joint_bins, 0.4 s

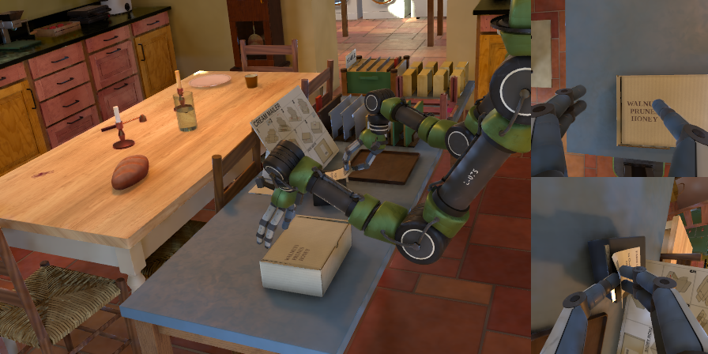R joints 30 25 78 7 -104 -55, 638 -430 107, 61 36 -70, 65 26 71, 0, tips 0 -7 146, 12 8 146, -12 8 147. L joints -7 23 93 32 -97 95, 654 113 166, 32 10 -94, -7 -99 -13, 92, tips 0 55 145, 12 -54 147, -12 -54 147. Torso joints 624. Base. Camera 43 1287 915, 43 -81 -41, -90 -42 -11

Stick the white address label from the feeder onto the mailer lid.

128 129 139 133 120 130 0 128 130 127 128 126 127 128 127 127 128 128 128 128 128 128 187 128 128 128 128 128 128 128 128 128 128 128 128 128
